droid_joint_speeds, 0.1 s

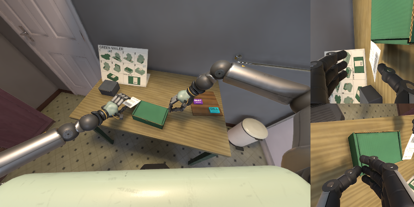R joints 77 53 -82 112 -64 12 82, 474 -116 938, -5 54 -84, 42 78 47, 0, tips 0 -10 145, 23 4 147, 0 6 147, -23 4 147. L joints 5 68 -41 128 1 -19 56, 528 174 938, 77 -53 -37, -31 21 -93, 60, tips 0 40 145, 23 -38 147, 0 -38 147, -23 -38 147. Torso joints 741. Base. Camera 128 -2 1459, 59 -2 -80, -3 -100 0

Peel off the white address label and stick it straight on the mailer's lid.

[0.00, 0.00, 0.00, 0.00, 0.00, 0.00, 0.00, 1.00, 0.000, 0.028, 0.002, 0.000, -0.012, 0.001, 0.000, -0.015, 0.004, 0.000, -0.012, 0.001, -0.06, -0.06, -0.04, 0.13, 0.07, -0.16, -0.12, 0.52, 0.000, 0.000, 0.000, 0.000, 0.000, 0.000, 0.000, 0.000, 0.000, 0.000, 0.000, 0.000, 0.000, 0.000, 0.000, 0.00]
